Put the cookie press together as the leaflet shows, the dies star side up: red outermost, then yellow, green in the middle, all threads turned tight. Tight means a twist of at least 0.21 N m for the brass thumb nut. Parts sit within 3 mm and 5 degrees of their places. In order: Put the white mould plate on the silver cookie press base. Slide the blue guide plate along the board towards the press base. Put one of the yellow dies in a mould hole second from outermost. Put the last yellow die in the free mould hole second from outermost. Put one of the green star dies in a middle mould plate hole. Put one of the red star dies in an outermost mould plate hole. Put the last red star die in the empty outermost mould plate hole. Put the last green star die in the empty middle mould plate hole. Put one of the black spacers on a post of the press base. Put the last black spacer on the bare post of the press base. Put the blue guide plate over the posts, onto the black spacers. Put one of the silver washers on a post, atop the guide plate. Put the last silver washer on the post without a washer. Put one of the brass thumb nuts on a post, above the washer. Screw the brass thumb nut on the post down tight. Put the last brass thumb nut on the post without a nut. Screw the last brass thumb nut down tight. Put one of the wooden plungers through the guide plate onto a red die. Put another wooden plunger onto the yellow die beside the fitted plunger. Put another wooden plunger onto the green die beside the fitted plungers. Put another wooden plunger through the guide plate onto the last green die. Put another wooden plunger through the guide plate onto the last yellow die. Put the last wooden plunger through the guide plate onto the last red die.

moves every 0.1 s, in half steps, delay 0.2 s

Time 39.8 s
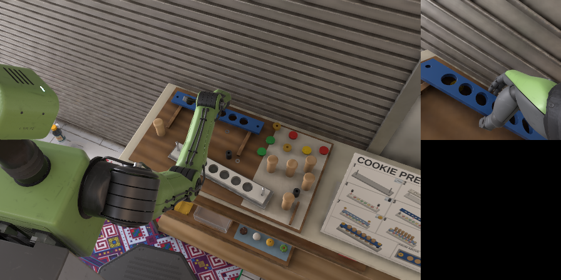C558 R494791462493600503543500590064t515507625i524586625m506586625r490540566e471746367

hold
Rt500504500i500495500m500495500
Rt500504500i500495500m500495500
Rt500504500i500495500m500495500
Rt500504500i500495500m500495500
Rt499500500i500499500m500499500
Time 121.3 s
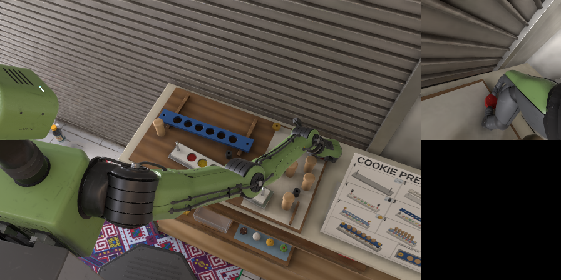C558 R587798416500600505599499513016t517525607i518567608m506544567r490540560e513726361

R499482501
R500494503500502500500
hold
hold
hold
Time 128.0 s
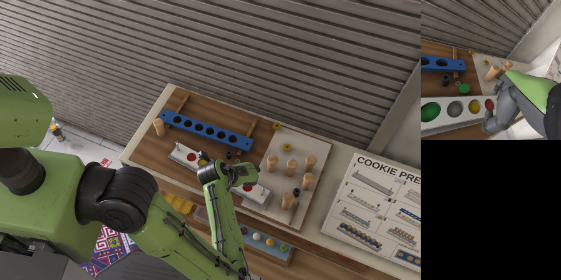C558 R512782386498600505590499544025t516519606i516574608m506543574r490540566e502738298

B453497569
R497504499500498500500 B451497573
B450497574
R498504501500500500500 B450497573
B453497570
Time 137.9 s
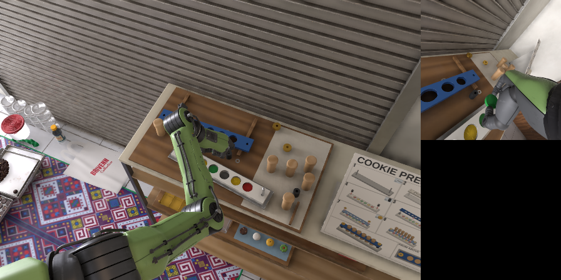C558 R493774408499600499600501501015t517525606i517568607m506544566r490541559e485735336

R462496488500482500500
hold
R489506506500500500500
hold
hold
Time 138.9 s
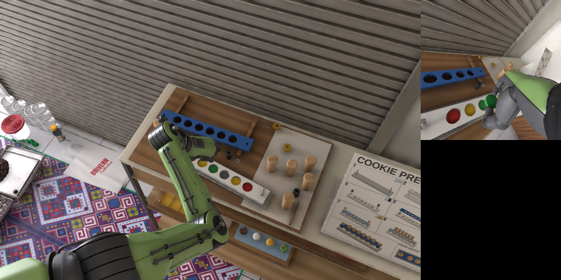C558 R484771402499600502598500521015t517525606i517568607m506544566r490541559e487738329

B533501516
B542502523
B550502523
R496502503 B557503522
B562503523
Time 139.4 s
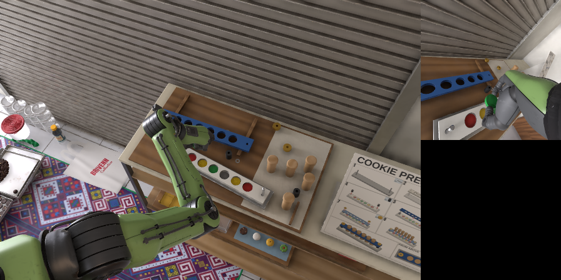C558 R477771416499600502598500522015t517525606i517568607m506544566r490541559e481738343

B565503521
B565503519
B564504518
R500502498t499501500i501496499m500501500 B560504516
B555503512
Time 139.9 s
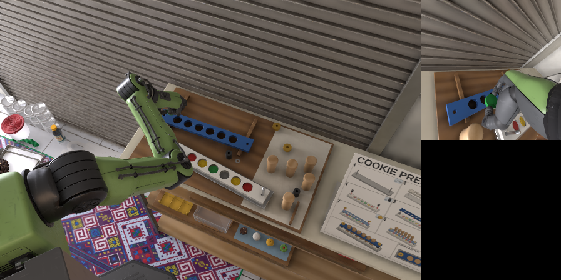C558 R453771451499600501596500528015t517525606i517568607m506544566r490541559e462738378

B548503507
B540502506
B530502503
B518502501
B507502498
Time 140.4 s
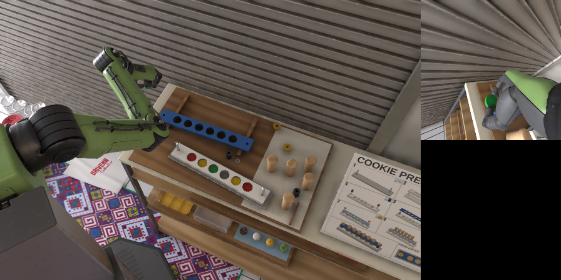C558 R431771479499600501594500533016t517525607i518567608m506544566r490541559e445738407

B501502493
B499502485
B499502475
R498504502 B500502465
B500502455
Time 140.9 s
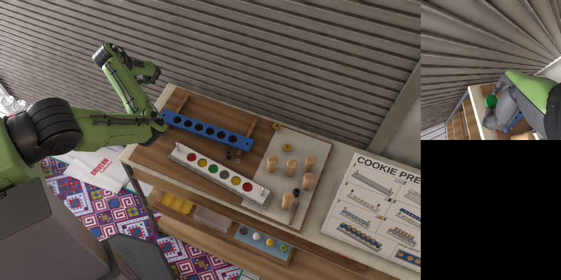C558 R432771482499600501595500531016t517525607i518567608m506544566r490541559e444738409

R500502500 B500502445
B500502438
B500502432
B501502427
R500502500 B501502425
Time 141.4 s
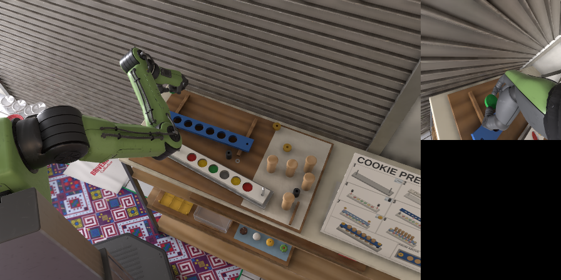C558 R459771469500600501599500513016t517525607i518567608m506544566r490541559e457738396

B501502422
R499502498500502500500 B501502423
B501502425
R498502501 B501502428
B501502434
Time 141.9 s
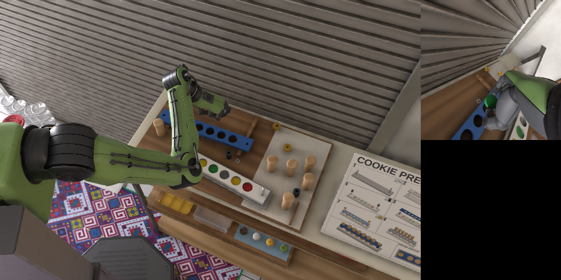C558 R495771440500600501599500484016t517525607i518567608m506544566r490541559e472738370

B501502440
R498502501 B502503448
B502503457
R499502504 B502503466
B502503476
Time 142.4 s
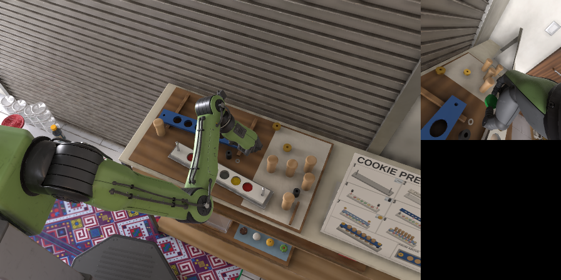C558 R518771408500600501592500460016t517525607i518567608m506544566r490541559e479738346

R499502501500498500500 B501503487
R497502503
hold
hold
Rt501502499
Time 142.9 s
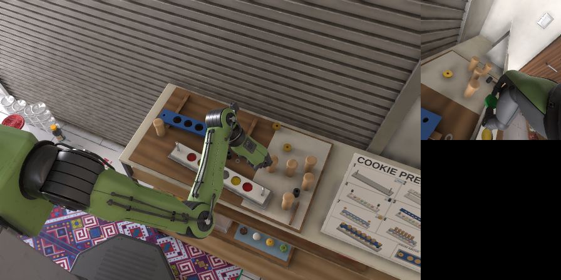C558 R524771397500600501588500453016t517525607i518567608m506544566r490541559e479738338

hold
hold
R482524503500478500500 B500500500
R463546505500456500500
R449554500502444501500
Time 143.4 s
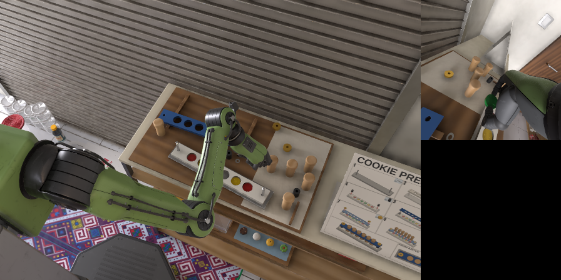C558 R523771398500600501589500454016t518525607i518567608m506544566r490541559e479738339

R442554499503442500500
R433554497503440500500
R432548496503444500500
R440538495504454501500
R452526497504468501500
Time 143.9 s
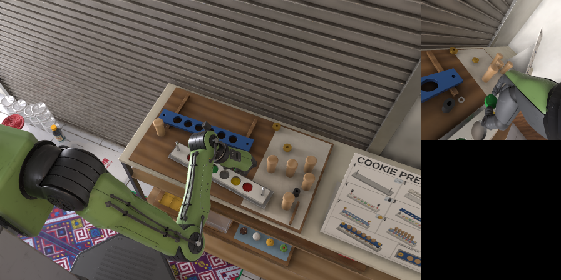C558 R510784397499600502600500502016t518525607i518567608m506544566r490541559e472742322

R472514499502482501500
R489508501
hold
R496504502
hold
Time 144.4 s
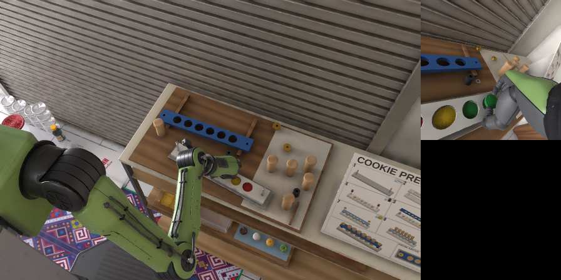C558 R500789396499600504596500528016t518525607i518567608m506544566r490541559e468743313

hold
hold
R500508500
R500512500
R498512499500498500500
R498512499500496500500
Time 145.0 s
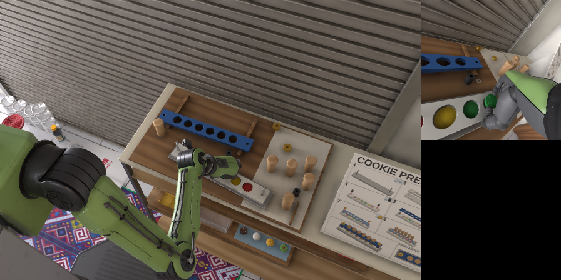C558 R500790396498600504596501528016t518525607i518567608m506544566r490541559e468743313

hold
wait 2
Rt500501499i500498499
R497506500t501500500i500499500
Rt500498500i500502500
R499502502t499497500i500503500
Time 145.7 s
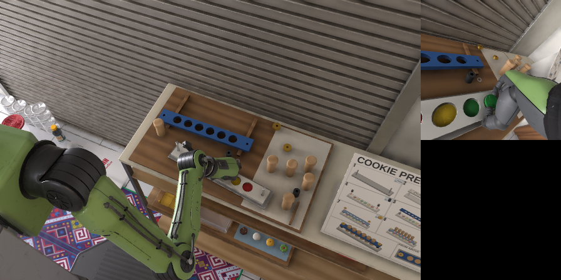C558 R500791396498600504595501530016t518525607i518567608m506544566r490541559e468743312

R499492502500506500500t499496500i500504500
R497478503500512500500t499496500i499504500
R496466502500516500500t499498500m500499504r500499503
R496462502500518500500m500499505r500499505
R497476503500512500500m500500506r500499505
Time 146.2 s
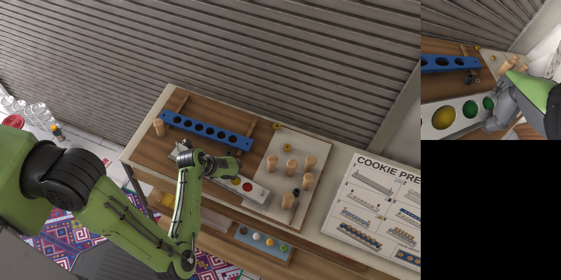C558 R500789396498600504597501526023t517521607i517572608m506544566r490541559e468743313

Rm500500504r500500504
Rm500500503
hold
hold
hold
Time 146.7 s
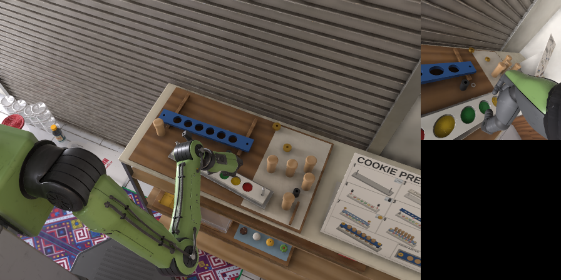C558 R500783396498600504598501517023t516520607i517573607m506543574r490540565e469743315

hold
R497502503
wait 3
Rt500500501i500501502m500500501
Rt501496508i500508510m500501511
Rt502485516i501520517m499510532
Rt499475515i505527513m499538546
Rt498475508i507521505m501559537
Rt499484501m501544517
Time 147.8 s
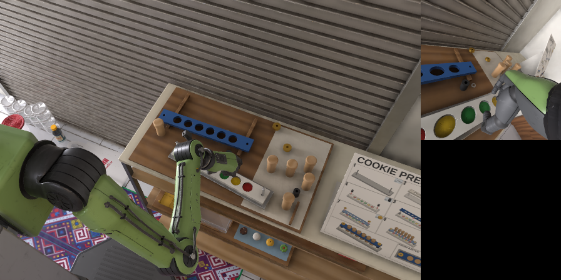C558 R500783396498600504598501517035t517514616i516584619m506544589r490540566e469743315

Rt499493499i503503500m501525501
Rt499497499i501501500m500511499
hold
hold
hold
